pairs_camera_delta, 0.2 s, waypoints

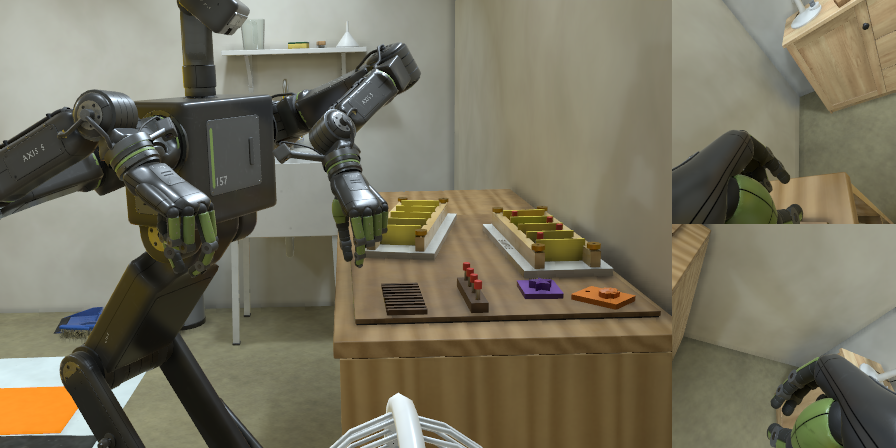R -195 53 1023, 3 98 21, 90 6 -43, 14, tips 15 32 124, 24 61 126, 7 62 125, -10 40 66, -21 39 60. L 29 53 1279, 3 98 19, -41 -16 90, 13, tips 15 -27 124, 15 -67 126, 7 -43 74, -10 -40 66, -22 -39 60. Base. Camera 445, -3 -98 -21

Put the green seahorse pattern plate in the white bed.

R: position x=+0 y=+1 z=-1 rotation rx=+0.1 ry=+0.0 rz=+0.0 thumb thumb_x=+0 thumb_y=+0 thumb_z=+0 index index_x=+1 index_y=+0 index_z=+0 middle middle_x=+0 middle_y=+0 middle_z=+0 ring ring_x=+0 ring_y=+0 ring_z=-1 little little_x=+0 little_y=+0 little_z=+0 | L: position x=+9 y=-14 z=+11 rotation rx=+0.0 ry=-2.0 rz=-0.4 grip=+8 thumb thumb_x=+0 thumb_y=+6 thumb_z=+0 index index_x=+0 index_y=-5 index_z=-1 middle middle_x=+0 middle_y=+0 middle_z=+0 ring ring_x=+0 ring_y=-1 ring_z=-1 little little_x=+0 little_y=+0 little_z=+0 | base forward=+0 left=+0 turn_left=+0.0
